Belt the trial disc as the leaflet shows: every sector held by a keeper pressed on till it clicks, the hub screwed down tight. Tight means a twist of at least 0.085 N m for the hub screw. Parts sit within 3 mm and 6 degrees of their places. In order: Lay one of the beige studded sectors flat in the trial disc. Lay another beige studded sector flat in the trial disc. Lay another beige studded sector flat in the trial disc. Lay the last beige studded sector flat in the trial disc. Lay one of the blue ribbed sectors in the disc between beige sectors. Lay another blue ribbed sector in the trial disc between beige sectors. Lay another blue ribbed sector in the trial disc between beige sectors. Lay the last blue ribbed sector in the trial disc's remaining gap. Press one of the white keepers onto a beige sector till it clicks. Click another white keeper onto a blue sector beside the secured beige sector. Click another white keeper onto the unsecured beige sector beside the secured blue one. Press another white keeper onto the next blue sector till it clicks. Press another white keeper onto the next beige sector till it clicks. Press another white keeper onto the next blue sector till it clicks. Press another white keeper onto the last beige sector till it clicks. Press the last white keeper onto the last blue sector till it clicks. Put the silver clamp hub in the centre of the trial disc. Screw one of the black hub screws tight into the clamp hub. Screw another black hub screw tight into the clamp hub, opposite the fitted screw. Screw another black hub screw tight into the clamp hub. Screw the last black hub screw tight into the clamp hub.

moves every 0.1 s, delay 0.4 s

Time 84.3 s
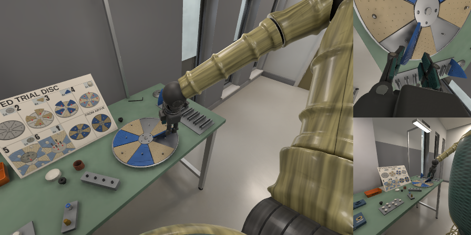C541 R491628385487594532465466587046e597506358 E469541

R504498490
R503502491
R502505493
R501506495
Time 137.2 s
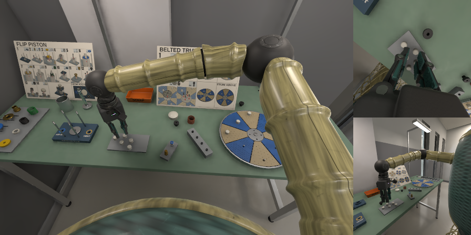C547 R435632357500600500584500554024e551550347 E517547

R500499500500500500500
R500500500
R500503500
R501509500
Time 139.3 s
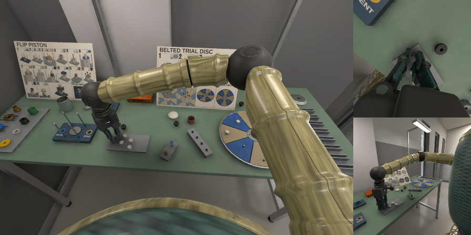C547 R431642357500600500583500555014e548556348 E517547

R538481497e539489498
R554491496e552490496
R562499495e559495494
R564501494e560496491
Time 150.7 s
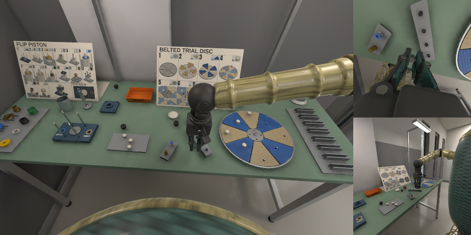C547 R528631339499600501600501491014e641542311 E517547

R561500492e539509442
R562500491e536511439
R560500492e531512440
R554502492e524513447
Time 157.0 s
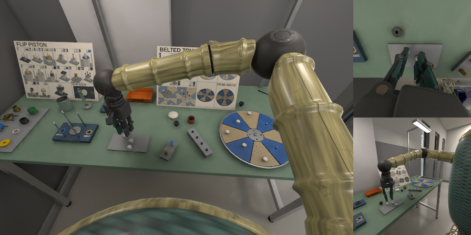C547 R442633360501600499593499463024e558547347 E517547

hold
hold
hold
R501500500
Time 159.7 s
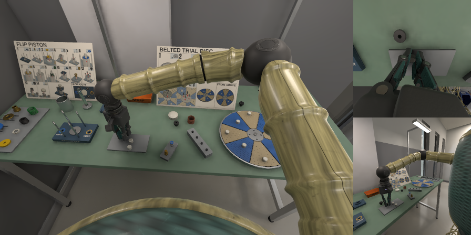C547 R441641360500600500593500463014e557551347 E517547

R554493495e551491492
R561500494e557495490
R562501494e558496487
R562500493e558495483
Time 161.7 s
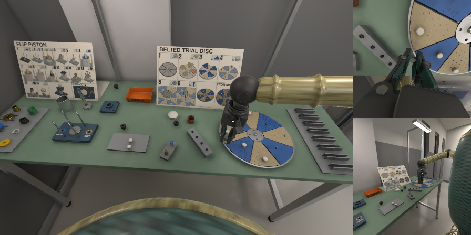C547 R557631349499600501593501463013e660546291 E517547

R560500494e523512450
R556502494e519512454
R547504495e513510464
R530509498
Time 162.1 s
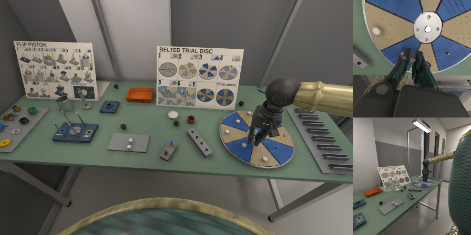C547 R584631347499600501593501463013e673549268 E517547

R512512500
R502509501
R500503500
hold
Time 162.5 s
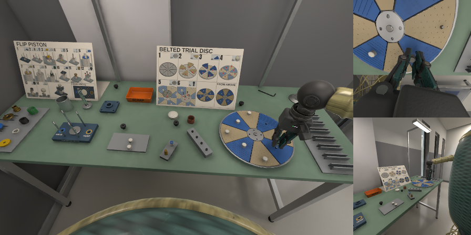C547 R604633345499600501593501463013e679554253 E517547

hold
hold
hold
R498499500
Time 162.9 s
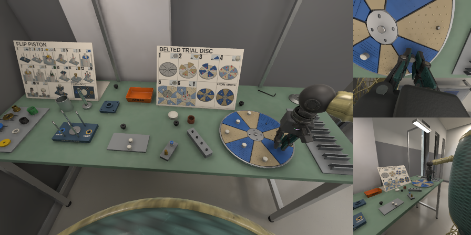C547 R605635345500600501593500463013e679555253 E517547

hold
hold
hold
R499501500
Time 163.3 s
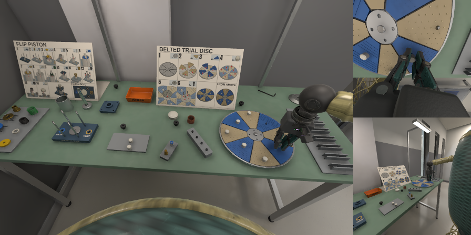C547 R605635345500600501593500463013e679555253 E517547

R499503500
R499505501
R499505501
R500505500
R500505500
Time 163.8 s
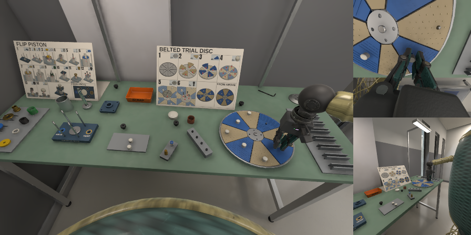C547 R604636345500600501593500463013e679555253 E517547

R500506500
R499507500
R499507501
R499504500
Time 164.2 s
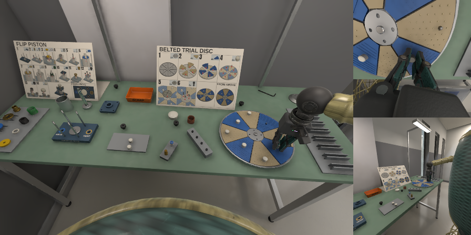C547 R605638345500600501593500463013e679555254 E517547

R499505501
hold
R499504501
R499501501
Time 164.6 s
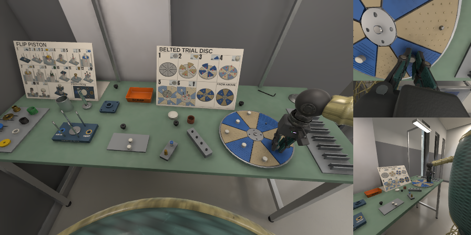C547 R605640345500600501593500463014e679556254 E517547

R499500501
hold
hold
R499500500
hold
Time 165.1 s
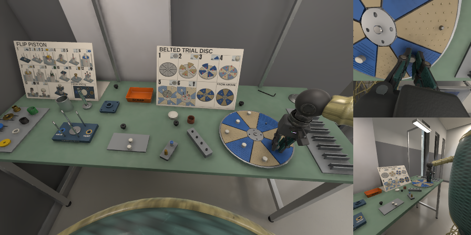C547 R605639345500600501593500462014e679555254 E517547

hold
hold
R499500500500500500500
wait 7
R499500500500500500514
R499500500500500500510
hold
R500499500
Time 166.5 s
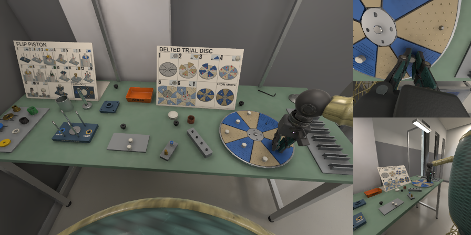C547 R605639345501600501593500463014e679555254 E517547

hold
R500494501499500500500
R498486501
R486483502500499501500
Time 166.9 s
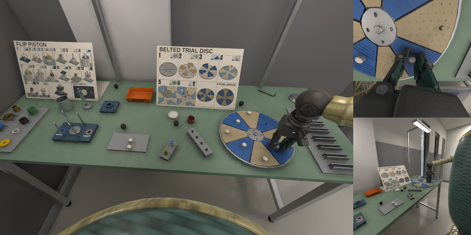C547 R604639344501600502593500463024e679555254 E517547

R469485501500497501500
R453491501500496500500e487489533
R441496501500496499500e482491545
R438499500499496500500e477490550
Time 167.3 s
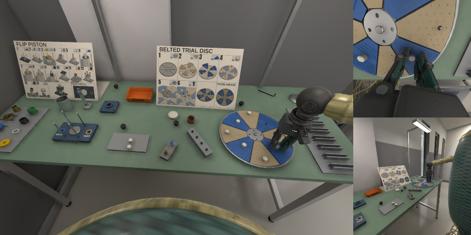C547 R602635345500600501593501463024e678553255 E517547

R438499500500496500500e475489550
R437500500500496501500e471490551
R437500501500495501500e468491551
R437499501500495501500e463493551
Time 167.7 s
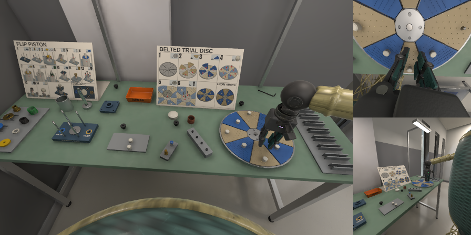C547 R583633345501600501595500468024e671548272 E517547

R437499501500495501500e460493550
R437499501500496501500e457494549
R438499501500496500500e455495547
R437500500500495500500e452496545
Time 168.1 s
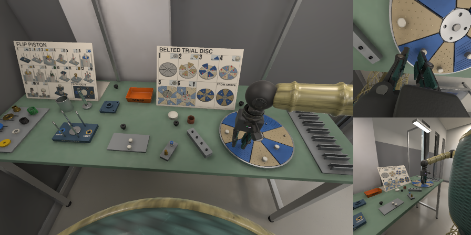C547 R556633345500600501597500474024e657544294 E517547

R437500501500495501500e449498542
R437499501500496501500e447498539
R438499501500496501500e447498535
R438499501501495501500e445500532
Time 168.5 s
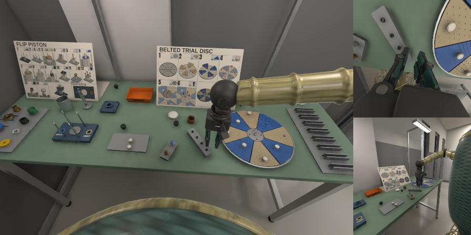C547 R529632345501600500598499481024e637541315 E517547

R438499501501495501500e444502529
R437499501500496501500e442501526
R437500501500496501500e441502523
R437500501500496501500e441504520
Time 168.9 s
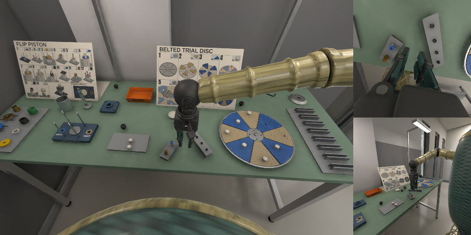C547 R499632345501600500599499488024e613540331 E517547

R438500501500495500500e442505517
R443500501501496500500e446505513
R449501502501497501500e453506509
R465505502501497501500e468508506
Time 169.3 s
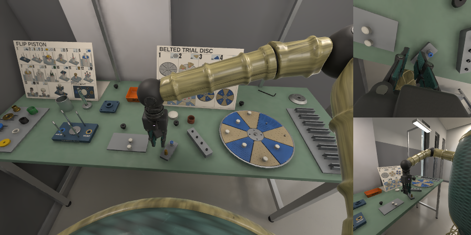C547 R475632345500600500600500494024e587541341 E517547

R483511501
R495510501
R500504500500500501500
hold
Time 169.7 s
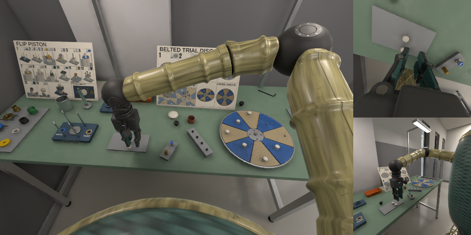C547 R452632345501600500600499499024e567544345 E517547

hold
hold
hold
hold
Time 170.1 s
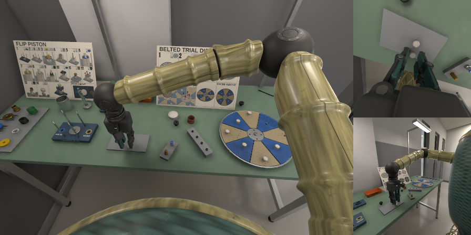C547 R449635345500600500600500501024e565545346 E517547

R501500499
hold
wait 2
R499507500
R499514500
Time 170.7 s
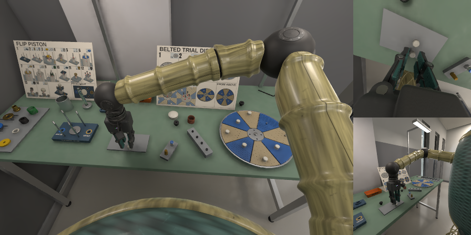C547 R450635345500600500600500501024e565545346 E517547

R500516500e498511503
R500513500
R501508499
R500503499
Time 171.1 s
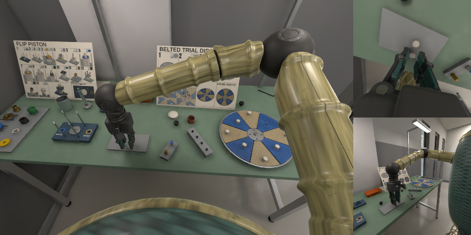C547 R449638345500600500600500501024e565546346 E517547

hold
hold
R500500500500500500476
hold
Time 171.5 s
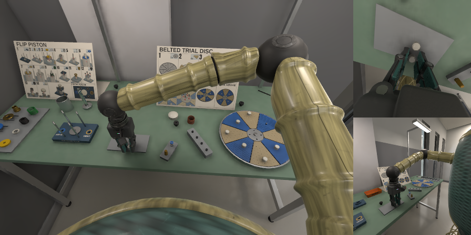C547 R450642345500600500600500501024e564549347 E517547

hold
hold
R500498500
R500491500
R502482500
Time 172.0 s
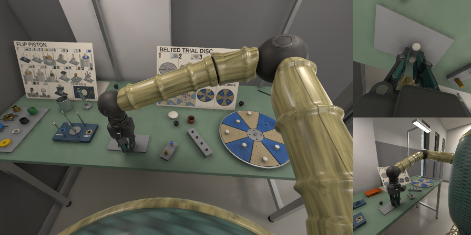C547 R450642345500600500600500501014e564549347 E517547

R512476501e515489496
R525475502e529489494
R544483504e545491491
R558494505e556492487
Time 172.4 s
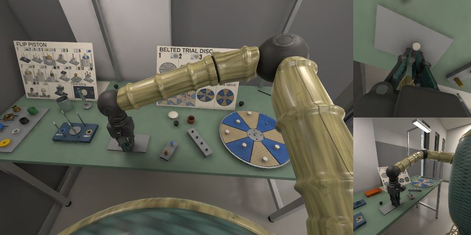C547 R450639345500600500600500501014e565546346 E517547

R564500505e562496484
R565500505e562499481
R565500505e561500478
R565500505e559501475
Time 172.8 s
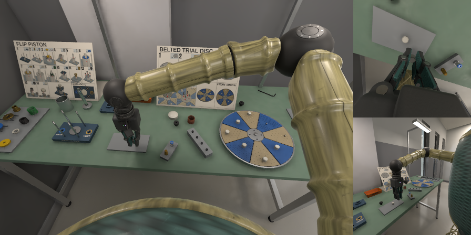C547 R463631346499600501600501501014e583542342 E517547

R566500506e559500471
R565500506e557501468
R565501505e555502465
R565501505e554503462
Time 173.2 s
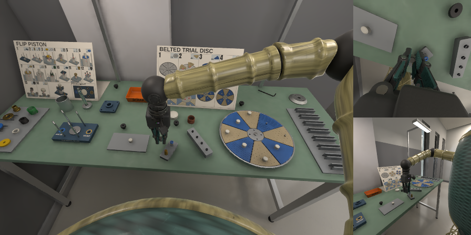C547 R491631349499600501600501501014e610542333 E517547

R564500506e551503460
R565500505e548506458
R564500505e544506457
R564500506e541506456
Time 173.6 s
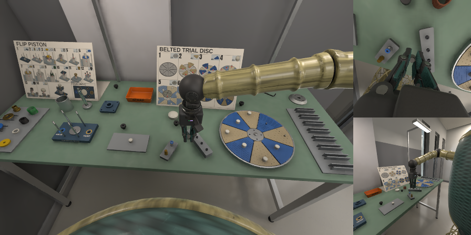C547 R519631351499600501600501501014e634543318 E517547

R564500506e538506455
R565500506e534507455
R564500506e530507456
R564500506e528508456
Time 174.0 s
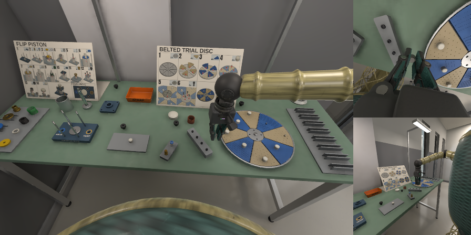C547 R547631354499600501600501501014e654546299 E517547

R564500506e524507458
R564500506e521508460
R564500506e518509463
R563500506e515507466
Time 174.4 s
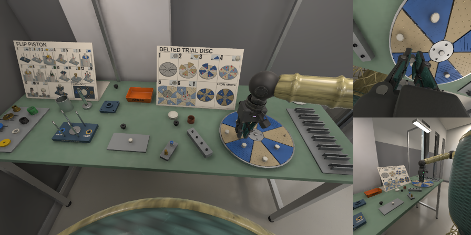C547 R575631356499600500600501501014e668549280 E517547

R558501505e512508471
R549503505
R532508504
R514511502
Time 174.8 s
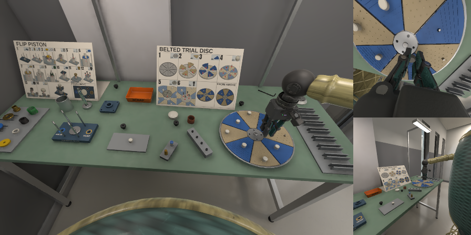C547 R602631359499600500600501501014e676553263 E517547

R503509501
R499503500500500500500
hold
hold
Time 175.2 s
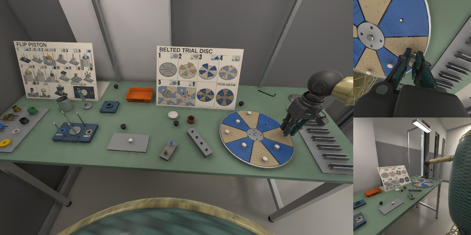C547 R620634360500600500600500500014e678556257 E517547

hold
hold
hold
R498499501
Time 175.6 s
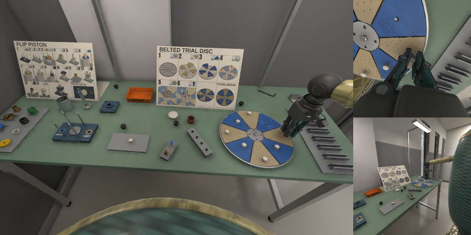C547 R621635360500600500600500500014e678556257 E517547

hold
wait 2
R500500499
R500502499
R500504499
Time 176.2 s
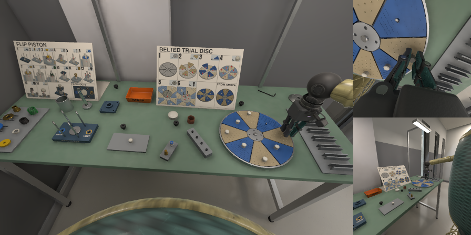C547 R620635361500600500600500500014e678556257 E517547

R500505500
R500505500
R499505500
R499504500
R499504500
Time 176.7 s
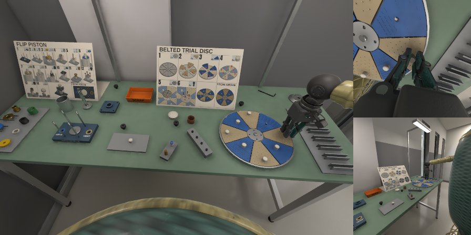C547 R621637360500600500600500500014e678556257 E517547

R499505500
R499504500
R499504500
R499504500
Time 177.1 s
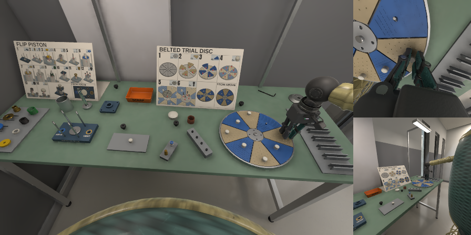C547 R621639360500600500600500500014e678557258 E517547

hold
R499502500
R499499500
hold
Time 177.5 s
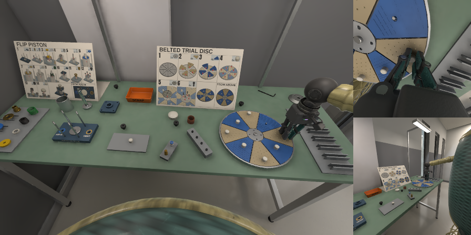C547 R621640361500600500600500500014e678557258 E517547

hold
R499499500501500500515
R499499500500500501510e501503498
R499499500500500501500e501503498
Re501501498
R500496500
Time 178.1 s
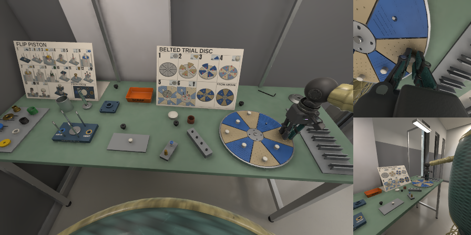C547 R621640360500600500600500500013e678557258 E517547

R499488500
R492483500
R474484499e496494510
R457490499e492494521
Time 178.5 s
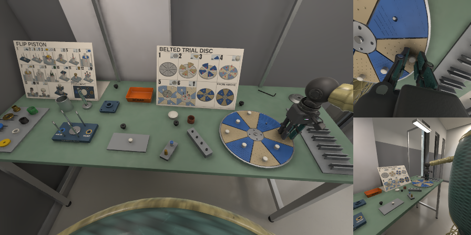C547 R621639360500600501600500501024e678557257 E517547

R444495499499501500500e488492530
R438498498e485491535
R436499497500501500500e483491537
R437499497e480491539
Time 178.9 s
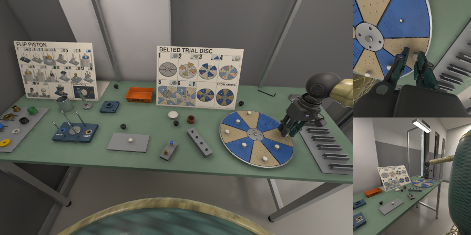C547 R614633360500600501600500500024e676554261 E517547

R436500498500501500500e477492542
R436500498e474492543
R436500498e471493544
R437499498e469493543
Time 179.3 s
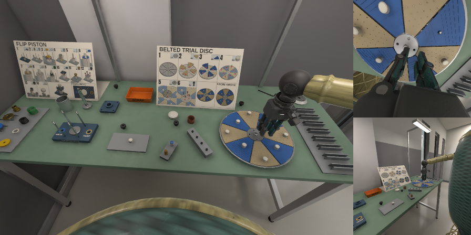C547 R588632359500600501600500499024e669550277 E517547

R437499498500501501500e465494543
R437499498e461494543
R436499498500501501500e457494543
R436499498e455495541
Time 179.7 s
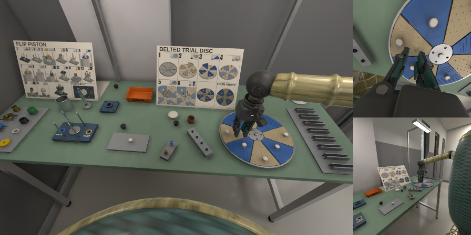C547 R560632358501600500600499498024e656547296 E517547

R436500498500501500500e453497540
R437500498e450498538
R436500498e449498535
R437500497500501501500e448499531
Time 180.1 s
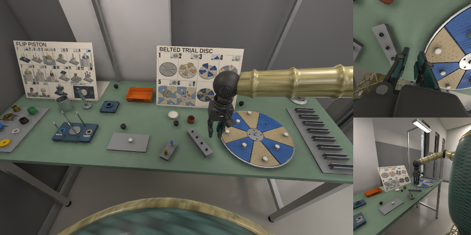C547 R533632357500600500600500497024e638544315 E517547

R437499497e446500529
R437499498e445500526
R437499499e444500523
R436499498501501501500e442501520
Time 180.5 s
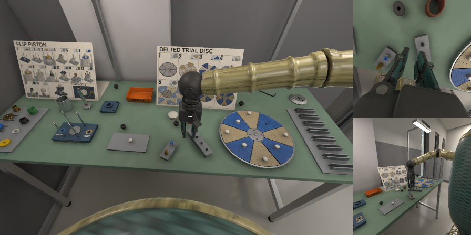C547 R502632355501600500600499495024e615542330 E517547

R437499498e442502517
R439500498e443504514
R445501499500501500500e448505511
R456503499e458507508
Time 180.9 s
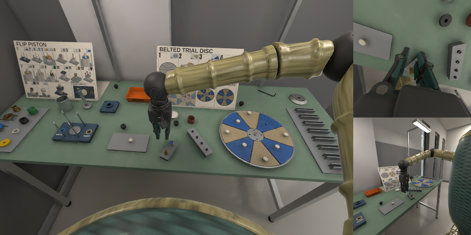C547 R479632355501600500600499495024e590543340 E517547

R474509500
R490511500501500501500
R499507501
hold
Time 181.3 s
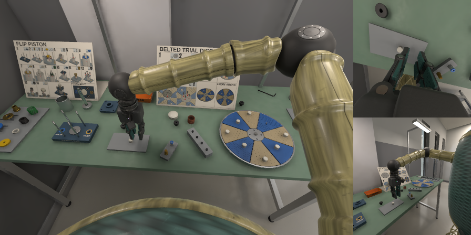C547 R454632353501600499600499493024e568545345 E517547

hold
hold
hold
hold
